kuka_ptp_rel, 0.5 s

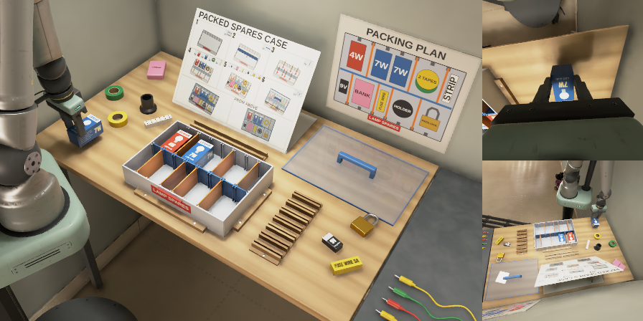R joints -36 21 22 142 -39 18 75, 236 268 77, 9 3 -100, -31 95 0, 44. Torso joints 534. Base. Camera -4 -884 1016, 41 59 -70, 83 -56 1

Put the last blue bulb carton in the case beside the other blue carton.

PTP_REL {A1 26.16, A2 -10.14, A3 11.92, A4 -0.18, A5 20.73, A6 8.54, A7 -34.75}
GRIP(41.8)
